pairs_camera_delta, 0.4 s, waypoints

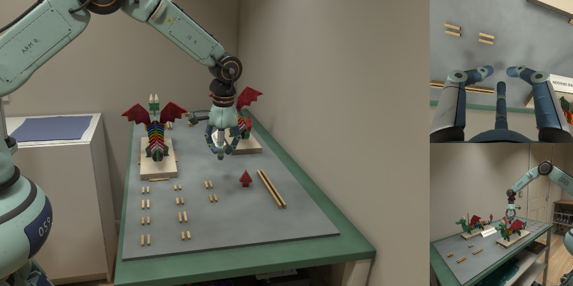R 19 26 1005, -3 90 44, 9 -44 90, 27, tips 0 -25 145, 17 10 145, -18 10 144. Base. Camera 514, 1 -92 -39

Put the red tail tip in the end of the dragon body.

position x=+71 y=+37 z=-27 rotation rx=-2.8 ry=-4.8 rz=-3.7 grip=+10 thumb thumb_x=+0 thumb_y=-2 thumb_z=+1 index index_x=+6 index_y=+3 index_z=+2 middle middle_x=-6 middle_y=+3 middle_z=+2 | base forward=+0 left=+0 turn_left=+0.0
